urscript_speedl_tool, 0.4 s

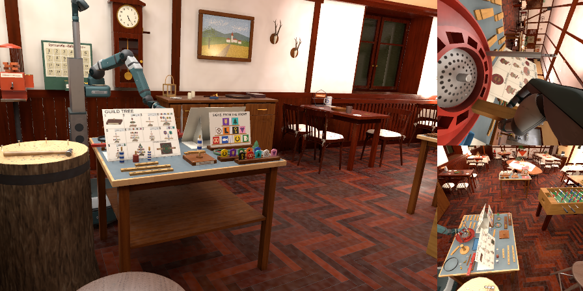R -332 403 2171, 26 65 -72, 97 -14 22, 12, tips 13 26 125, 16 61 125, 7 45 63. Base. Camera 1311, 1 25 97, 100 -5 0

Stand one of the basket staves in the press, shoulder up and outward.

speedl(in_tool([0.002, 0.005, 0.002, 0.08, 0.09, -0.06]), a=5)
rq_move(255)
set_thumb([0.000, 0.000, 0.000])
set_index([0.000, 0.000, 0.000])
set_middle([0.000, 0.000, 0.000])
set_base([0.000, 0.000, 0.000])
